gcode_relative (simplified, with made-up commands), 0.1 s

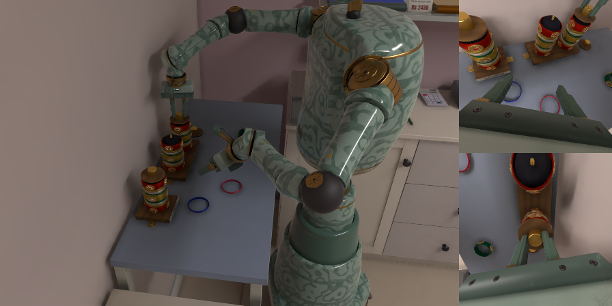R 550 -160 164, 0 0 -100, 100 -2 0, 27. L 441 108 133, 53 -50 -69, -69 -72 -1, 88. Base. Camera 451 1112 896, -5 -81 -58, -100 7 0

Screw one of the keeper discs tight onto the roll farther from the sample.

T1 G91 G1 X0.0 Y0.0 Z0.0 A0.0 B0.0 C0.0 S19.3
